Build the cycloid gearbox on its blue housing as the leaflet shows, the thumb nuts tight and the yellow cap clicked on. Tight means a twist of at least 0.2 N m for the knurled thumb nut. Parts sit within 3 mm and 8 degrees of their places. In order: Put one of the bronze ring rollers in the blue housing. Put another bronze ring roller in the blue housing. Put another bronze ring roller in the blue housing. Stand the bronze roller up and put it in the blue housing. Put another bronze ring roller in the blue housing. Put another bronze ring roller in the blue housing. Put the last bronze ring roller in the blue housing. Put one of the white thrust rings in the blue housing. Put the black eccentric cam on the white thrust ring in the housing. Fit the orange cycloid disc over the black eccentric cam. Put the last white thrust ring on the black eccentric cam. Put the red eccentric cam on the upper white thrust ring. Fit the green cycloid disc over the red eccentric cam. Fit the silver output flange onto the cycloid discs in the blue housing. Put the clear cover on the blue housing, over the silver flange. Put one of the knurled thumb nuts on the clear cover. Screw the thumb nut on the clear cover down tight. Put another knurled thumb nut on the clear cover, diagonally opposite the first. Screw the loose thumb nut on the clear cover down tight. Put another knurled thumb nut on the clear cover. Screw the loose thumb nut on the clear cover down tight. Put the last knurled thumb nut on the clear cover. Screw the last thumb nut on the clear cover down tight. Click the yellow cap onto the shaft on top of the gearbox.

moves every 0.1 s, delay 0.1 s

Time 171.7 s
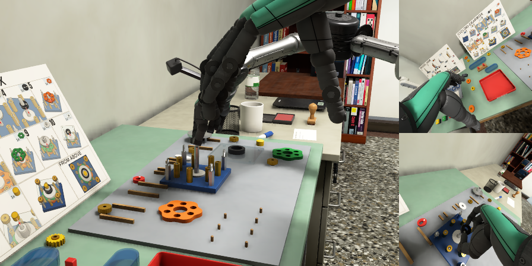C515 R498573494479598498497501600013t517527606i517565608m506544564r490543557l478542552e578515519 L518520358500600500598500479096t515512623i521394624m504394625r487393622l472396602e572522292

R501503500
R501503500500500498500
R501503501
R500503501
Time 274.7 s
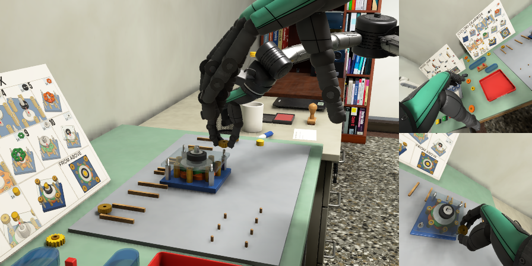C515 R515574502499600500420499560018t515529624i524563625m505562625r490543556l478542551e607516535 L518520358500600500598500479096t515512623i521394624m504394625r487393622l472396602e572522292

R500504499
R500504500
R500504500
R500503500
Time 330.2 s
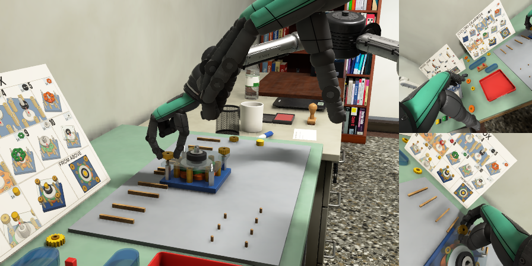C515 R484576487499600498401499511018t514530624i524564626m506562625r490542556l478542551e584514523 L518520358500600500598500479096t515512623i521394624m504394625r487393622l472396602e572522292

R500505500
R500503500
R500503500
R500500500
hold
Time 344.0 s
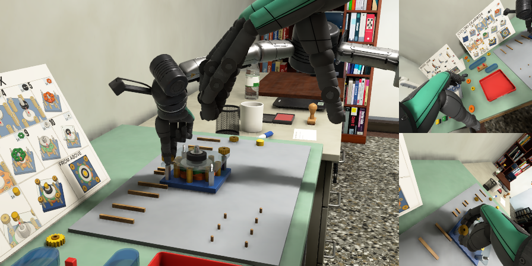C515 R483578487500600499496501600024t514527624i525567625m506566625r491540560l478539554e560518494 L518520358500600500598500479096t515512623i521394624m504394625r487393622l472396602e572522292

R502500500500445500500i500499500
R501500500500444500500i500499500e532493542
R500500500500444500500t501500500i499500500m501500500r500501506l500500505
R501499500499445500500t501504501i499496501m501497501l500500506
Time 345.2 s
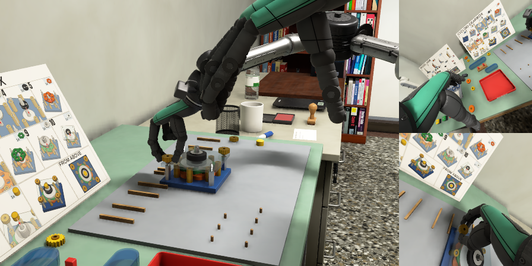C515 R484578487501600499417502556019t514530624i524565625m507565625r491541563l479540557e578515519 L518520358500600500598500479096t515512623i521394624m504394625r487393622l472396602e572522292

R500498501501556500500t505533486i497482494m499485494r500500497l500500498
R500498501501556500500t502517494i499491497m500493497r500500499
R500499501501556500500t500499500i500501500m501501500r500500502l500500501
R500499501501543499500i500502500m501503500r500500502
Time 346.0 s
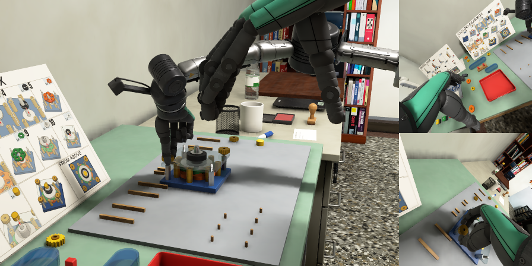C515 R483578487501600499491501600025t514527624i524567625m507567624r490540563l479539556e562517498 L518520358500600500598500479096t515512623i521394624m504394625r487393622l472396602e571522292

R501500500500445500500t500500499
R502500500500444500500
R501500500499444500500e533498540
R501499500499444500500t501503501i499496500m500496501r500500503l500500503
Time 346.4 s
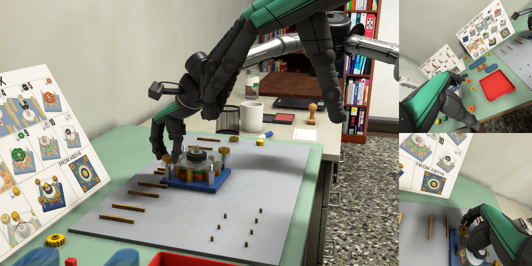C515 R484578487502600500429501570026t514527623i524567625m507568625r490540563l479539556e572515512 L518520358500600500598500479096t515512623i521394624m504394625r487393622l472396602e572522292

R500499500499445501500t501502501
R500499500499456501500t501502501i500496500r500500503
R500499500499476501500t501504499i500497499m499498499
Rt502521493i499490497m499491496r500500498l500500499
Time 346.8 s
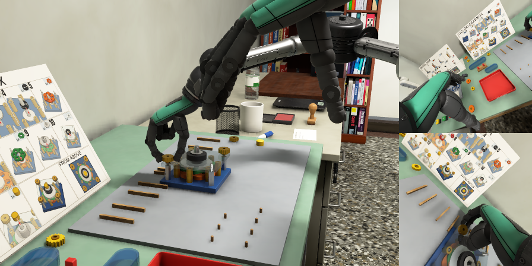C515 R484578487501600500400501509022t515528625i524565626m507565626r490540566l479539559e583517523 L518520359500600500598500479096t515512623i521394624m504394625r487393622l472396602e572522292

R500499499500499501500t503534485i497484494m499484492r500500497l500500497
Rt503535485i497483494l501500497
R500499500t503533486i497483494m500485493r500500497
Rt503531486r500500497l501501498
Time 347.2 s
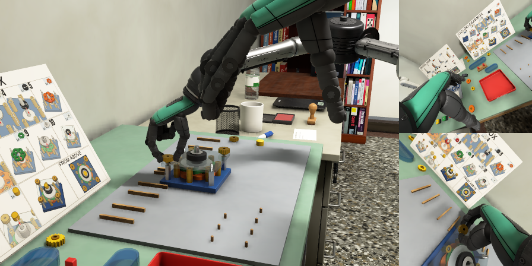C515 R484578487500600500400500507018t515531624i524564625m506563624r490540563l479539556e584517524 L518520358500600500598500479096t515512623i521394624m504394625r487393622l472396602e572522292

R500499500500510500500t502528488i498485495m500487494l500500498
R500500499500530499500t501525491i498487496m499489496r500500497l500500498e488492488
R500500499500547500500t502521493i498489497m499490497l500500498
R500500500500554500500t503519494i498491497m499491497r500501497l500501498
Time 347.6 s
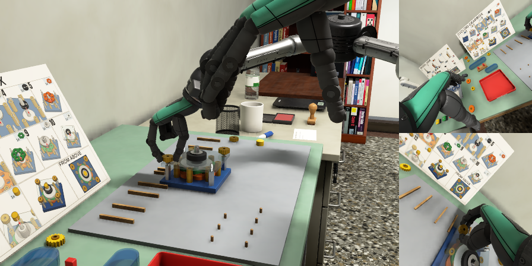C515 R484578487501600499406501534018t513531624i524563625m506564625r491540560l479540554e582516522 L518520359500600500598500479096t515512623i521394624m504394625r487393622l472396602e572522292

R500500501500556500500t504516495i498493498m500492497l500501498e468494463
R500500501501557499500t504514496i498494498m500493497l500501498
R500500500501557499500t502509498i499496499m500496499l500500499
R500500500501557499500t500502500i500499500m500499500r500500501l500500501
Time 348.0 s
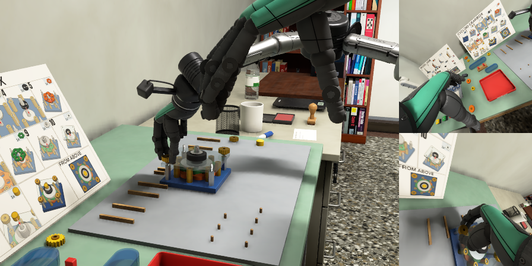C515 R484578487500600499461501592019t513530624i524563625m506563625r491541557l479541552e569514508 L518520358500600500598500479096t515512623i521394624m504394625r487393622l472396602e572522292

R501500500501548499500t499500500i501501500m500501500
R501500500501526499500t500500499i500502500m500502500
R501500500500498500500t501499499i500503500m500503500
R501500501500470500500t501498500i500503500m500503500
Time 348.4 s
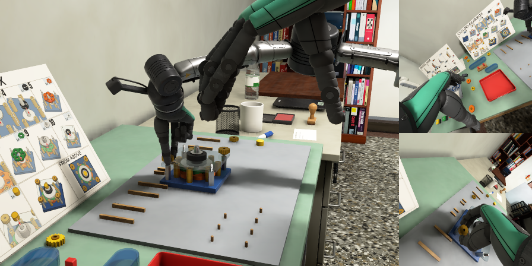C515 R483578487501600499512500599022t512528624i524565625m506565625r491541558l478541553e559519491 L518520358500600500598500479096t515512623i521394624m504394625r487393622l472396602e572522292

R501499501500452500500t501497500i500504500m500504500
R501499501500446500500t500497500i500502500m500502500
R501500500500445500500
R501500499499444500500t501499500r500500502l500500502
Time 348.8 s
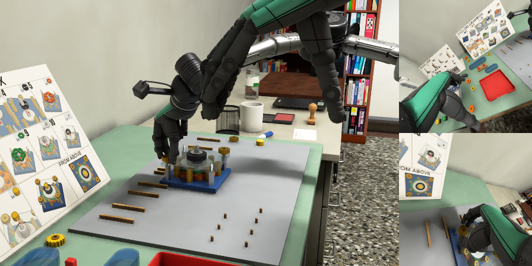C515 R484578487501600500448501585029t513525624i524569625m506569625r491541559l478541553e568514506 L518520358500600500598500479096t515512623i521394624m504394625r487393622l472396602e572522292

R501500500499444500500t502504501i499496500m500495500r499499508l501498507
R500499501499445501500i499495500
R500499501500453501500m500495500
R500499500500474501500t501501500i500499500m500499500l500500501
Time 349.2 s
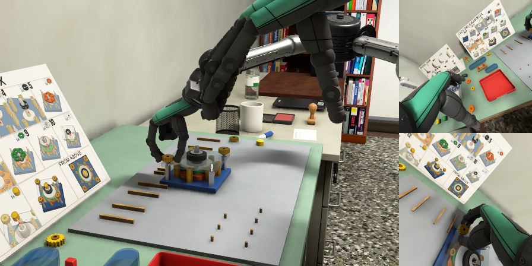C515 R484578487501600500403501522023t514527625i524565625m506565626r490540566l479539559e581516521 L518520359500600500598500479096t515512623i521394624m504394625r487393622l472396602e572522292

R500499499499498501500t501512496i499494498m500495497r500501499l500500499e500497500
R500499499499525500500t502524491i498489496m499489495r500500497l500500497
R500499499500544500500t503530488i498486495m499486493l501500497
R500499500500553500500t504530488i498485495m499485494r500500497
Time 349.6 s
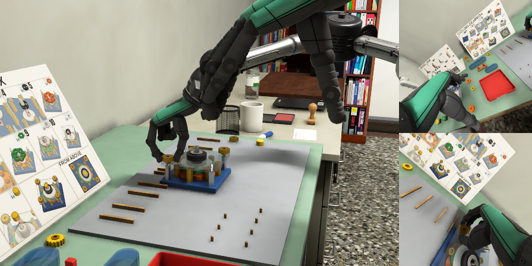C515 R484578487501600499405501532019t514530624i523564625m506564625r490540564l479539558e582516522 L518520358500600500598500479096t515512623i521394624m504394625r487393622l472396602e572522292

R500499500500556500500t505531487i498484494m500485493r500500497l501501497
R499498500501557500500i497483494m500484493
R499498500501557500500t504522492i498489497m500490496l500500499
R500498501501556500500t501507498i499497499m500497499r500500501l500499501
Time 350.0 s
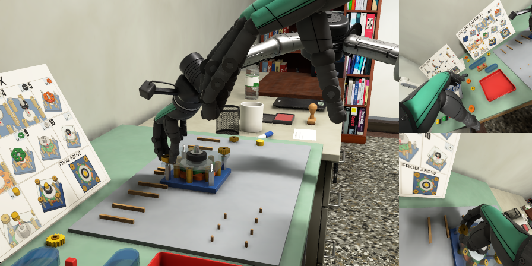C515 R484578487501600499457501590017t513530624i524563625m506562624r490540561l479540555e570514509 L518520358500600500598500479096t515512623i521394624m504394625r487393622l472396602e572522292

R501499500501551499500t501500500i500502500m500501500r500500502l500500502
R501499500501530499500t501499500i500502500m500502500l500500502
R501499500500504500500t501499500i500503500m500502500
R500499501500476500500t501498500i500503500m500502500
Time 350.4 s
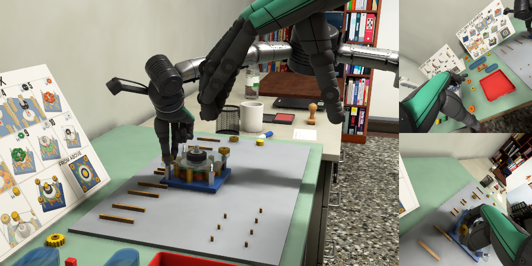C515 R484578487501600499512501599022t513528624i524565625m505564625r490540563l479539557e559519492 L518520358500600500598500479096t515512623i521394624m504394625r487393622l472396602e572522292

R500499501500456500500
R501499501500446500500i500501500e528485546
R501499500500444500500t500500499i500499500
R501500500499444500500i500499500
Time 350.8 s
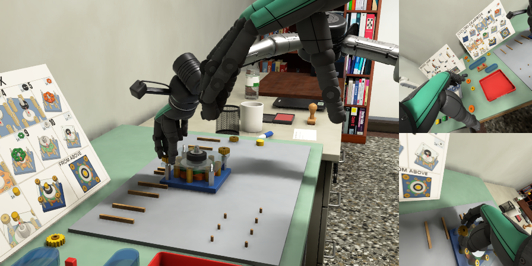C515 R484578487501600500451501587026t514526624i524568625m505566625r490540563l479539557e567514505 L518520358500600500598500479096t515512623i521394624m504394625r487393622l472396602e572522292

R501500500499445500500t501503500i500498500m501498500r500500503l500500503
R501500500499445501500i500497500m501496500
R501500500499450501500t501502501
R500499500499468501500t501500500i500496500m500501500
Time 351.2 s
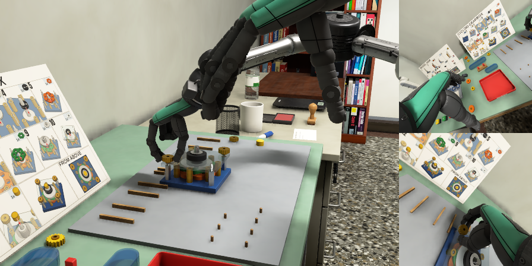C515 R484578487501600500403501525022t514528624i524566625m506565625r490540566l478539560e580515520 L518520359500600500598500479096t515512623i521394624m504394625r487393622l472396602e572522292

Rt501514496i499494498m500494497r500500499l501500499
R500499499t503530488i498486495m499486493r500500497l501500497
Rt503531487m499485493
R500499500500503501500t504528489m499486495r500500497l501500497
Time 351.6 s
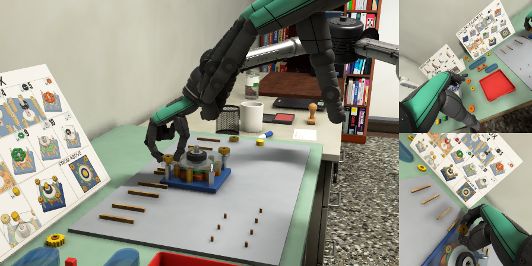C515 R484578487501600500400501507018t514530623i524564625m506562624r490540564l479539558e584518524 L518520358500600500598500479096t515512623i521394624m504394625r487393622l472396602e572522292

R500499499500521500500t505531487i497485495m500486494r500500497l501500497e493491492
R500499498500542499500t506533485i497483494m500485494
R499499498500553500500t506532486m500486494r500500497l500500498
R499499499501556500500t506529488i497485495m500488495r500501497l500500498
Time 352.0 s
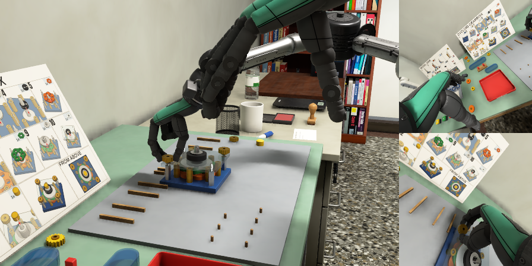C515 R484578487501600499411501545016t513531623i525564625m506561624r490540561l479539555e580515520 L518520359500600500598500479096t515512623i521394624m504394625r487393622l472396602e572522292

R499499499501557500500t506526490i497487496m500490496l500500498
R499499499501557500500t505520493i497491497m500493497r500500498
R499499500501557500500t502508498i499497499m500497499r500499500l500500501
R499499500501554500500t500500499i501500500m499500500r500499502
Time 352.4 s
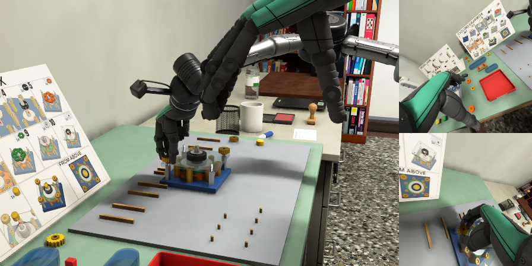C515 R484578487501600499472501596017t512531623i525563625m506562624r490540558l479539553e567515505 L518520358500600500598500479096t515512623i521394624m504394625r487393622l472396602e572522292

R499500500500535500500t500499500i501501500m500501500
R500500500500511500500t501499500i501502500m500501500r500500501
R500499501500482500500t501499500i500503500m500501499
R500499501501459500500t501498500i500504500m500503500
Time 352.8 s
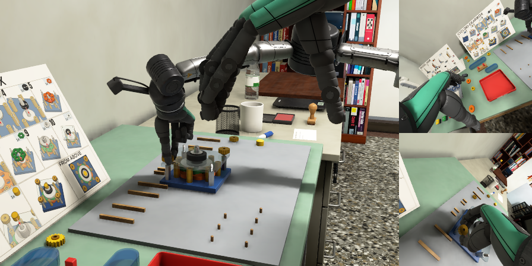C515 R484578487500600499508501600022t511528623i526565625m506564625r490539560l479539554e560519493 L518520358500600500598500479096t515512623i521394624m504394625r487393622l472396602e572522292

R500499501500447500500t501498500i500502500e526484544
R501500500500445500500m500502500
R501500500500444500500t501499500i499500500m500502500r500500502l500500502
R501500500499444500500t503501501i498499501m501499501r500501506l500500505
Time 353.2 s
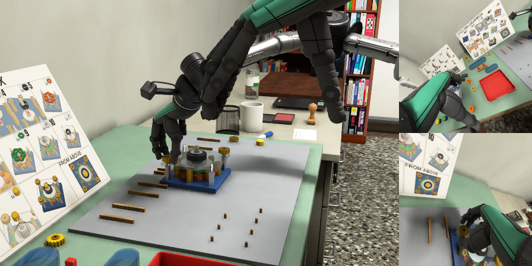C515 R484578487501600500437501578026t512526623i526568625m505566625r491539560l479539554e570513509 L518520358500600500598500479096t515512623i521394624m504394625r487393622l472396602e572522292

R501499501499446500500t503503501i498496501m501497501
R501499501499448500500
R500499501499465501500t501504500i500495500m500499500
R499500500499488501500t501506498i499495498m500496498
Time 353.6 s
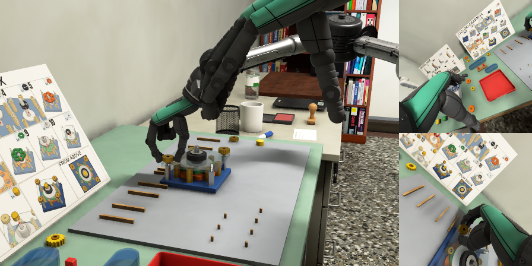C515 R484578487501600500401501513023t515528624i524566626m506565626r491540566l478539559e582516522 L518520359500600500598500479096t515512623i521394624m504394625r487393622l472396602e572522292

R500500500500517500500t501518494i499490496m499491496r499500497l500500498
R500500499500541500500t503528489i498485494m499486494l501500497
R500499499500553500500t504530488i498484495m499485494
R500499500500556500500t506532486i497483494m500484493r500500497l501501497
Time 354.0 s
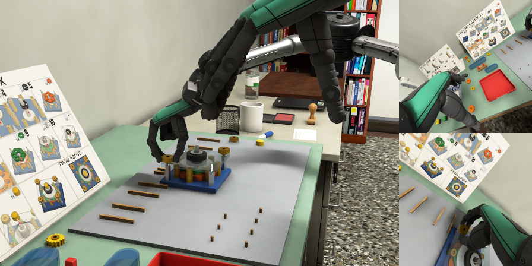C515 R484578487501600499410501544018t513530623i524564625m506563625r490540563l479539557e580516521 L518520359500600500598500479096t515512623i521394624m504394625r487393622l472396602e572522292

R499499500501556500500i497482494
R499499500501557500500t505527490i497486495m500488495l500500498
R499499500501557500500t502512496i499494498m499495498r500500501l500499500
R499499500501555500500t501500500i500501500m499500500r500500502l500499501
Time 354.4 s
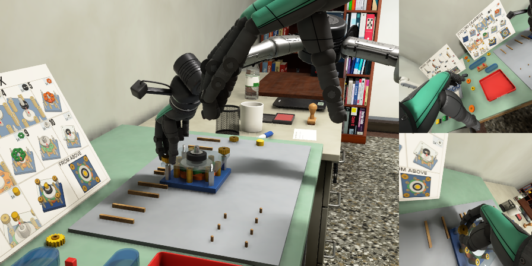C515 R484578487501600499471501596017t512530624i525563625m506562625r490540561l479540555e567516506 L518520358500600500598500479096t515512623i521394624m504394625r487393622l472396602e572522292

R500499500501537500500t501499500i500502500m499501500l500500502
R500499500501513500500t502499500i500503500m500502500
R500499501500484500500t502499500i500503500m500502500
R500499501500461500500t501498500i500503500m500503500
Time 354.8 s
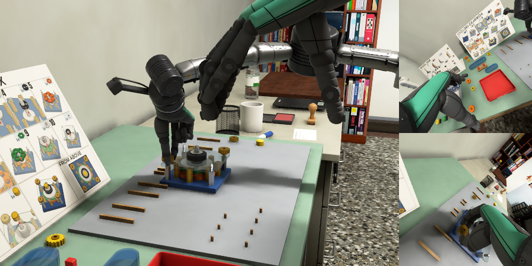C515 R483578487500600499509500600023t512527624i525565625m505565625r490540563l478540557e560519492 L518520358500600500598500479096t515512623i521394624m504394625r487393622l472396602e572522292

R501499501500448500500
R502500500500445500500t500499499
R501499500500444500500i500501500
R500499500499444500500t502501500i499499500m501499500r500500503l501499503
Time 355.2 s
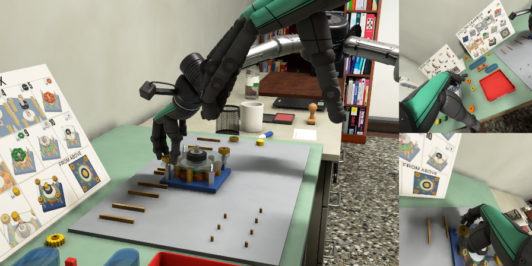C515 R484578487501600500439501579027t513526623i525568625m505567625r490540563l478540557e570515509 L518520358500600500598500479096t515512623i521394624m504394625r487393622l472396602e572522292

R500499500499445500500t502503501i499496500m501496500
R501500500499447500500t501502501e526506525
R500499501500463501500t500503501i500496500m500496500
R500499501499484502500t500503500i499500500m500501500
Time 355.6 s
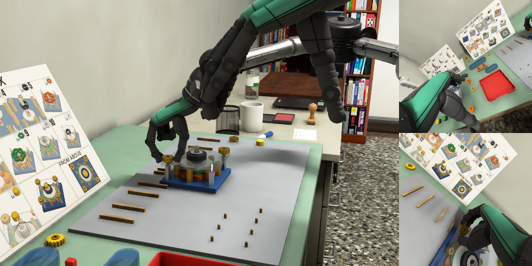C515 R484578487501600500401501514023t515527624i524565625m506565625r490540566l479539559e582517522 L518520359500600500598500479096t515512623i521394624m504394625r487393622l472396602e572522292

R500500500499496501500t500502500i499498500m500499500
Rt502518494i498491497m500491496r500500498l500501498
Rt504531487i498483494m499484493r500500497l501500497
R500499500500501500500t504533486i498482494m499484493
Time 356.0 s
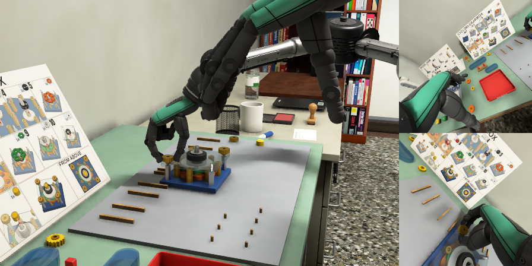C515 R484578487500600500400500506019t515529624i523564625m506563625r490540565l479539559e584518524 L518520358500600500598500479096t515512623i521394624m504394625r487393622l472396602e572522292

R500499500500516499500t504531487r500500497l501500497
R500499500500537499500t503529488i497485495m500486494r500500497
R500499500500550500500t503526490i497486495m500487495l500500498
R500500500500555500500t502523492i498488496m500489496r500500497l500500498
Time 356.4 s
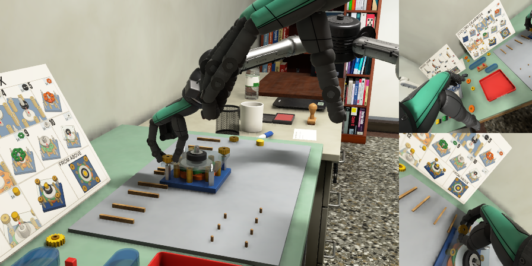C515 R484578487501600499408501540017t515531624i524563625m506562625r490540561l479539555e581516521 L518520358500600500598500479096t515512623i521394624m504394625r487393622l472396602e572522292

R500500500501557500500t502519494i498490497m500491497l500500498
R500499500501557500500t501515495i498492497m500493497e466499455
R500499500501557500500t501508498i499496499m500496499
R500499500501557499500t500501500i501500500m500499500r500500501l500500501
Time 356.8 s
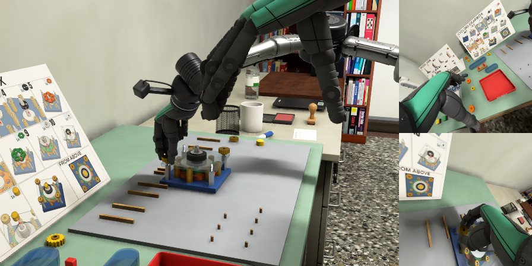C515 R484578487500600499476501597019t514529624i524563625m506562625r490540559l479539553e565516502 L518520358500600500598500479096t515512623i521394624m504394625r487393622l472396602e572522292

R501500500500542499500t501500500i500501500m500501500
Rt501500500i500502500m500502500
R501500500500489500500t501499500i499502500m500502500
R500500501501464500500t501498500i500503500m500503500
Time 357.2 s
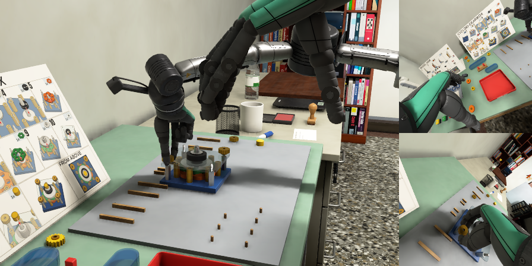C515 R483578487500600499511501599022t514528624i524565625m506565625r490540560l479539554e560519492 L518520358500600500598500479096t515512623i521394624m504394625r487393622l472396602e572522292

R500499501500450500500t501496500i500504500m500504500
R501499500500445500500t500497499i500502500m500503499
R501499500500444500500
R501500500499444500500t500501500m501500500r500500504l500500504
